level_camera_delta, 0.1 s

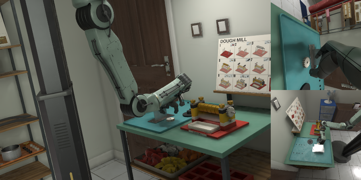R 120 480 1619, 19 79 59, -95 -2 32, 31, tips 19 21 148, 20 91 150, 8 52 90, -14 49 80. Base. Camera 1300, -3 20 98, 99 16 0

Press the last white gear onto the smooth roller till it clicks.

R501514499t500500500m500500500r500500500 B500500500
